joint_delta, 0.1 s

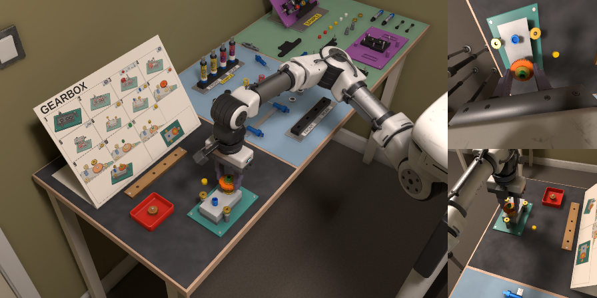R joints 12 103 -79 107 106 -97 -5, 575 319 87, 0 0 -100, 98 21 0, 43. Torso joints 513. Camera -7 815 952, 55 -45 -70, -64 -77 0

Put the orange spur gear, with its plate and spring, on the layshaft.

R500497498502497502501487
